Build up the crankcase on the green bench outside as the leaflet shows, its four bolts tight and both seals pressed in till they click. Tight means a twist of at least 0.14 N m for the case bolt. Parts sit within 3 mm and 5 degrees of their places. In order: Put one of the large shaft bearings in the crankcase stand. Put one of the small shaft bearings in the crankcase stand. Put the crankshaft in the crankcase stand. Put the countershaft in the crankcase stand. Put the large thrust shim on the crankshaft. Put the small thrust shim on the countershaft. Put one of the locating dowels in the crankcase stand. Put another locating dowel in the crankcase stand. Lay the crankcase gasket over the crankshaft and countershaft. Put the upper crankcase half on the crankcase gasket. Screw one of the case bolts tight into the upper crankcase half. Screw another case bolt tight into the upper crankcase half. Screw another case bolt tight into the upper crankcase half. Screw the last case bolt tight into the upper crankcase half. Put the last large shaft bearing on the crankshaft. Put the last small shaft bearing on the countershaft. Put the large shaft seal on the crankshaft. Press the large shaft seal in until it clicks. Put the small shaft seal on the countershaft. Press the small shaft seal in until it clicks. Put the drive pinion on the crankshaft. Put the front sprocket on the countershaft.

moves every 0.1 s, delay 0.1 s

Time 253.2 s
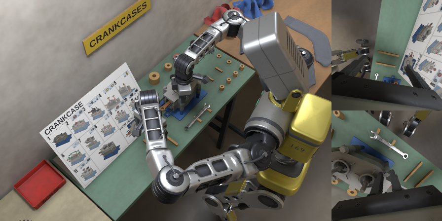C556 R517791463500600500510500401020e566735516 L487774411500600500424500565110e504718341

hold
hold
R500500500500504500500
R500500500500523500500
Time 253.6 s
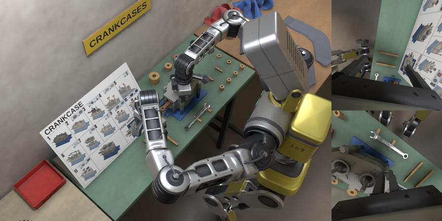C556 R517791463500600501509500400012e566735516 L487774411500600500424500565110e504718341

R500500500500543501500
R500500500500553501500e501497501
R500500500500555500500
R500499500499554500500
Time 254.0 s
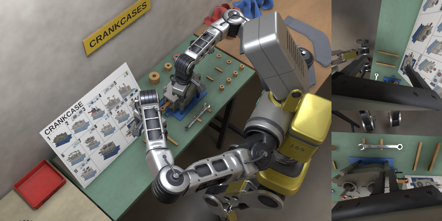C556 R517791463500600500448500415012e566735517 L487774411500600500424500565110e504718341

R500499500500554500500e500495499
R500499500500555500500
R500499500500555500500
R500499500500554500500e500497500
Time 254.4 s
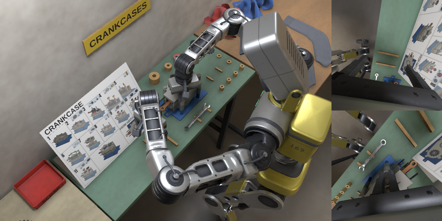C556 R517791463500600500402500480012e566734517 L487774411500600500424500565110e504719341

R500499500500554500500
R500499500500555500500e500494499
R500499500500555500500
R500499500500554500500
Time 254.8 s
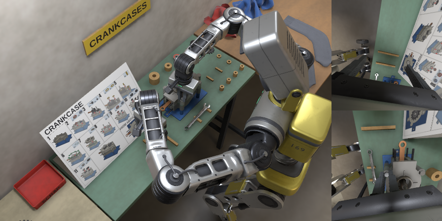C556 R518791463500600500419500558012e566732516 L487774411500600500424500565110e504718341

R500499500500554500500e500495499
R500499500500555500500
R499499500500555500500
R499499500500554500500e500495499
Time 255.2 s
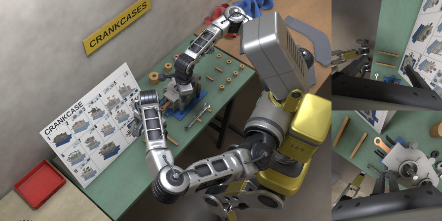C556 R518791463500600500488500599012e566730516 L487774411500600500424500565110e504718341

R499499500500554500500
R500499500500555500500
R500499500500555500500e501492499
R500499500500555500500
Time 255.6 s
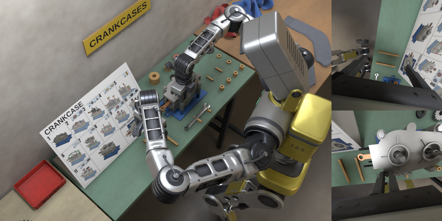C556 R518791463500600500564500577012e566729516 L487774411500600500424500565110e504718341

R500499500500551500500
R500499500500532500500
R500499500500512500500
hold
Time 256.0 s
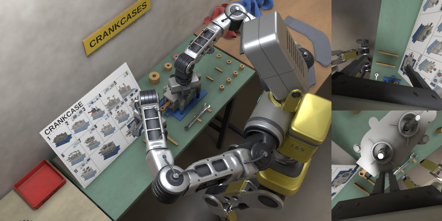C556 R518791463500600499596500529013e566727516 L487774411500600500424500565110e504718341

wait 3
R500498500
hold
hold
R500498500501501500510
R500498500501501500508
hold
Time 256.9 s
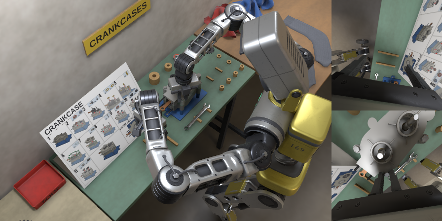C556 R517790463500600500596500528023e566727516 L487774411500600500424500565110e504718341

R500500500
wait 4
R500501500
hold
R500501500
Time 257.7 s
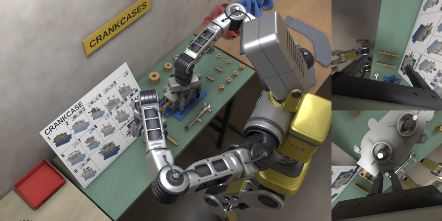C556 R517790463500600500596500527021e566726515 L487774411500600500424500565110e504718341

hold
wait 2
R500494500
R500487500500499500500
R500475502500496500500
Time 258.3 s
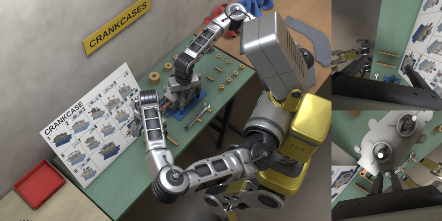C556 R517789463500600500596500528021e566726515 L487774411500600500424500565110e504718341

R500467506500494500531
R500471520499493500500
R499481535499493500500e518492516
R498494546500492500500
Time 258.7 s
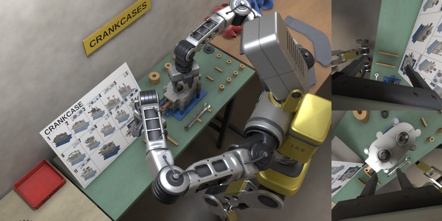C556 R517777469500600500593500536052e569722517 L487774411500600500424500565110e504718341

R498503551501491500500
R498511553500491500500
R498514552500492500500
R498519550501492500500
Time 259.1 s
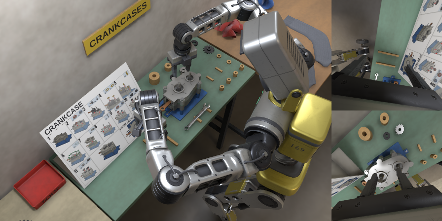C556 R516779492500600499588500548052e578724526 L487774411500600500424500565110e504718341

R498523548501491500500
R498527547500491500500e510513509
R498529546500491500500
R499529546500491500500
